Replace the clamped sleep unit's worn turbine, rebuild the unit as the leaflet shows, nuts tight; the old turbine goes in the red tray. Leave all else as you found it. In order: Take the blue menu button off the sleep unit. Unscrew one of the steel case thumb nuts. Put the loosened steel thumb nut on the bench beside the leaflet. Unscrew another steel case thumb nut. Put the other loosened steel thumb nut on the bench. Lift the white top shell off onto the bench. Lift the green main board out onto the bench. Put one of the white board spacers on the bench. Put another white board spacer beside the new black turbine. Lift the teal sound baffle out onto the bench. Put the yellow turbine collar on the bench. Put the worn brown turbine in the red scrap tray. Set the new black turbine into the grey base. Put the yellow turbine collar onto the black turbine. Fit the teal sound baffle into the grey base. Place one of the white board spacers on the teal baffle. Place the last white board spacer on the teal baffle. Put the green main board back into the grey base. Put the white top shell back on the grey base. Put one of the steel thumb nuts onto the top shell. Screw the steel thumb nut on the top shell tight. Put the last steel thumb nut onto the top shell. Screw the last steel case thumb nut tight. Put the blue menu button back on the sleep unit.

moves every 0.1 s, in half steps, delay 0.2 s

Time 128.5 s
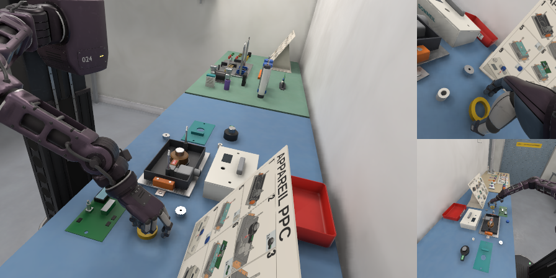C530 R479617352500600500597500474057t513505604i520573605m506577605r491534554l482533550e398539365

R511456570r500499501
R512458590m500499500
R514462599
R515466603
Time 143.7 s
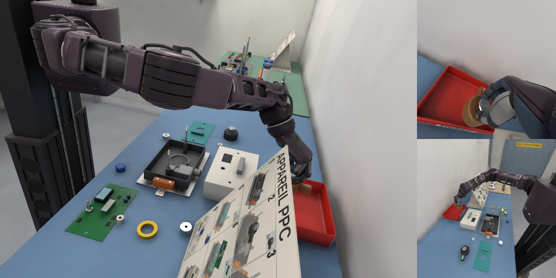C530 R565594378500600500582500443020t513523604i520555605m505555605r491535547l482535543e489534357

R523512497
R508504501
R501500502
hold
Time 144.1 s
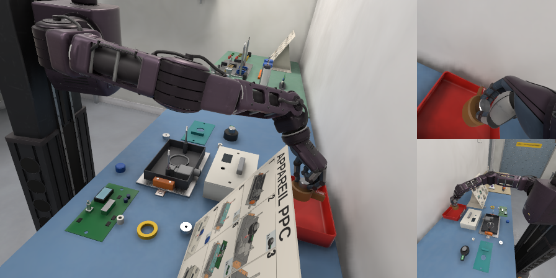C530 R572597377500600500582500443020t513523604i520555605m505555605r491535547l482535543e491537362

hold
hold
R497512502
R498528501500502500500
R498544501
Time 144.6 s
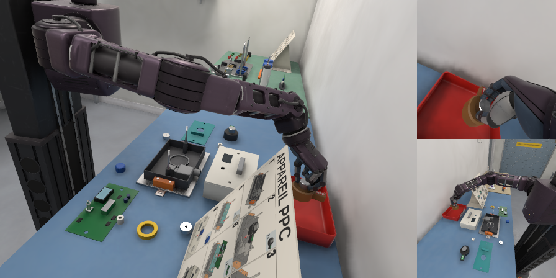C530 R572597377500600500582500443020t513523604i520555605m505555605r491535547l482535543e491537363

R500550503e503526513
R497544502e504518512
R497534502
R497522502t502528489i498484494m500486495r500501500
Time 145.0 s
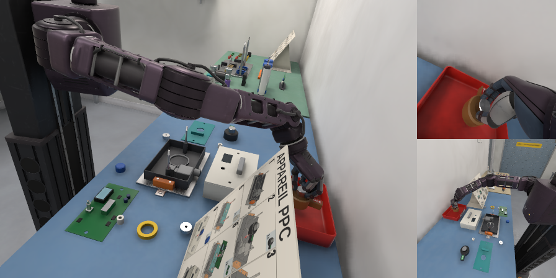C530 R572606377500600500582500442020t513523604i520555605m505555605r491535547l482535543e492542365

R498516501
hold
hold
hold
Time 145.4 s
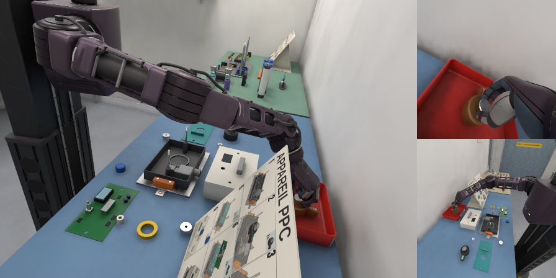C530 R572611377500600500582500442020t512522604i521554605m505555605r491536547l482535543e493544366

R497500502t501515496i498492498m500493498
Rt501500500i499500500m500499500
Rt500498500i500502500m500502500
Rt500496500i501504500m500504500
Rt500491500i501511500m500511500r500500501l500500501
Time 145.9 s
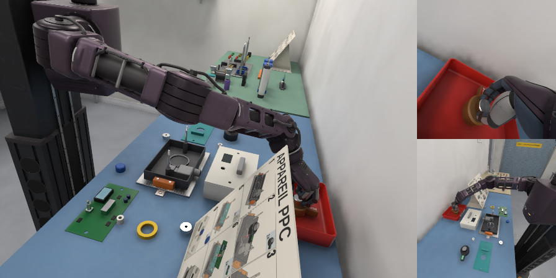C530 R572611377500600500582500442022t512520605i520555605m505556606r491536547l482535543e492544366

Rt501485499i500516500m500516499r500500503l500500503
Rt501489500i499512500m500515499r500499503l500499503
Rt501494500m500511499r500498506l501498504
Rt500499500m500502500l500499503
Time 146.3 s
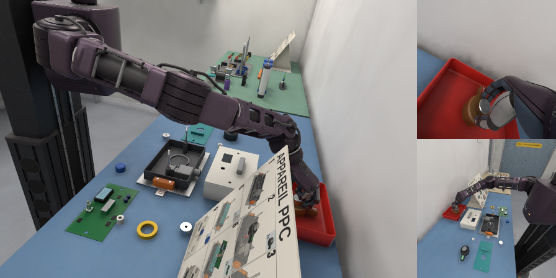C530 R571611377500600500582500442045t512510604i521568605m505568605r491536549l482535545e492544366

Rt500501500m500498501r500500503
Rr500500502l500500501
Rl500500501
R500490503
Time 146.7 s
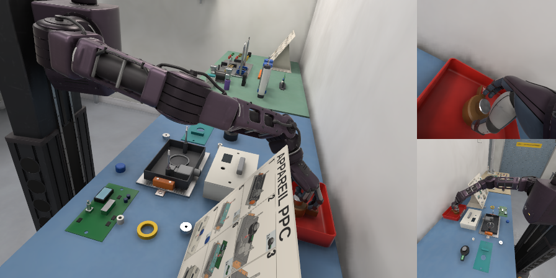C530 R572611377500600500582500442052t512507604i520571605m505573605r492534554l481534548e492544366

R500478503
R495468509l501500501
R489462521500498500500
R480464546500496500500
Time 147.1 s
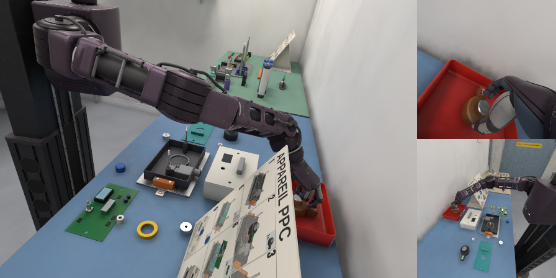C530 R572609377500600500582500442051t513508604i520571605m505572606r492534555l481533549e492542365

R470468575500494500500l500499501
R461474596500492500500
R456478606500490500500e512482521
R456484609500488500500
